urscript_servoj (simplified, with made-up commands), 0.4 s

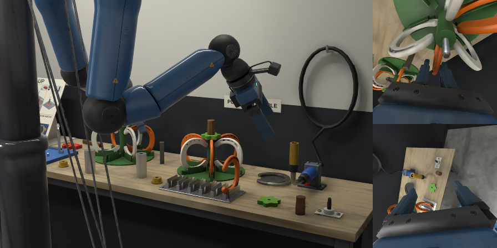R joints 14 -17 137 0 -85 -143, 419 -301 270, 55 -14 -83, -68 -66 -34, 94. L joints 35 20 68 24 -83 -77, 540 431 112, 31 -27 -91, 65 76 0, 28. Torso joints 845. Base. Camera -567 -1189 544, 62 76 -21, 77 -63 -1
right: servoj([0.2460, -0.2997, 2.3830, -0.0035, -1.4834, -2.4991])
right: rq_move(0)
left: servoj([0.6126, 0.3564, 1.1866, 0.4109, -1.4438, -1.3467])
left: rq_move(178)
set_torso([0.845])
set_base([0.000, 0.000, 0.0000])

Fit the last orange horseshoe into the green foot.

right: servoj([0.2496, -0.3002, 2.3833, -0.0008, -1.4831, -2.5019])
left: servoj([0.5840, 0.2080, 1.5195, 0.3283, -1.4411, -1.1808])
set_base([0.000, 0.000, -0.0001])
